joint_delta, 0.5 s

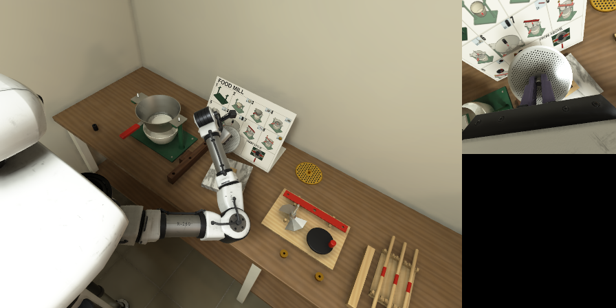R joints 54 72 -77 114 50 -92 -116, 809 0 975, 54 -5 -84, -20 -98 -8, 11. Torso joints 678. Base. Camera 159 -396 1786, 56 31 -77, 56 -82 8

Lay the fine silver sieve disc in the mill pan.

R467519517492526475504489 B499500500
